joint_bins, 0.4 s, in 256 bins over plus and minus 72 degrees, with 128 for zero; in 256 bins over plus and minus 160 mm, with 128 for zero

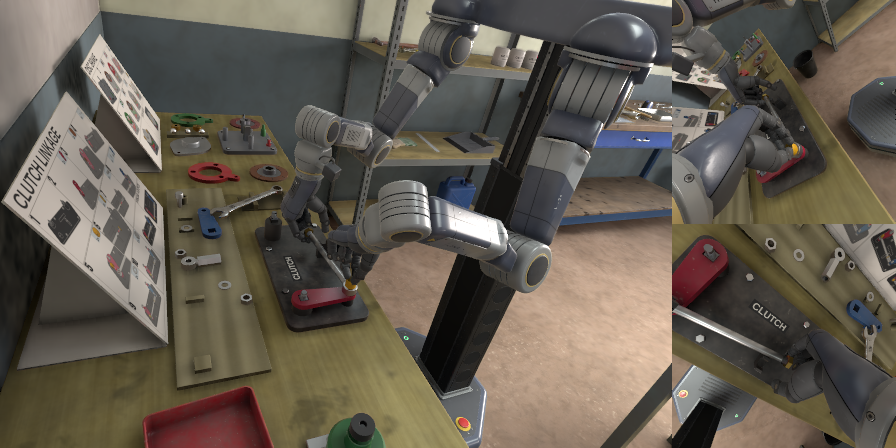R joints -9 36 -28 76 15 -105 38, 438 -2 43, -56 1 -83, 83 -1 -56, 14, tips 15 27 124, 15 69 126, 7 44 73, -10 40 64, -21 38 58. L joints 34 28 -27 87 54 -110 -81, 434 184 71, 1 -2 -100, 2 100 -2, 0, tips 15 -40 123, 24 -56 125, 6 -54 122, -10 -43 57, -22 -42 52. Torso joints 660. Base. Camera 743 694 527, -38 -77 -51, -92 36 15

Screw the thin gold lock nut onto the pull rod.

134 97 111 164 82 156 137 34 128 128 128 128 126 128 128 128 129 128 128 129 128 129 128 128 128 128 128 128 128 128 1 127 132 129 129 126 129 128 127 129 128 128 128 128 128 128 128 128 128 128
